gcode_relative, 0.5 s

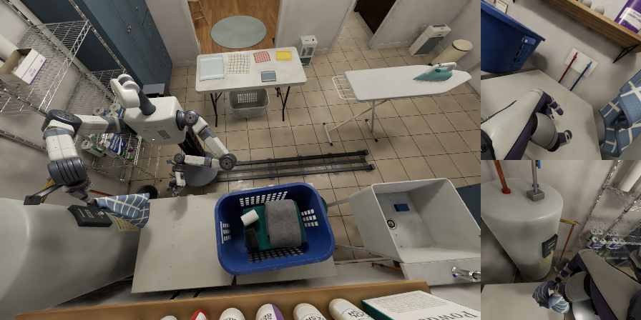R 564 -120 1382, 41 1 -91, -39 -90 -19, 0, tips 14 37 125, 17 52 126, 6 45 63, -10 43 56, -22 42 51. L 458 33 1005, 62 -69 -36, -76 -65 -6, 20, tips 15 -22 124, 15 -71 125, 6 -44 75, -10 -40 67, -21 -39 59. Base. Camera 717 501 2010, -40 -1 -92, 7 100 -4

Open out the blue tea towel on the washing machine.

T1 G91 G1 X8.7 Y3.3 Z-0.3 A1.4 B-0.3 C-4.3 S0.0
T2 G91 G1 X-8.3 Y-11.2 Z-3.1 A-7.8 B-3.0 C3.8 S19.9
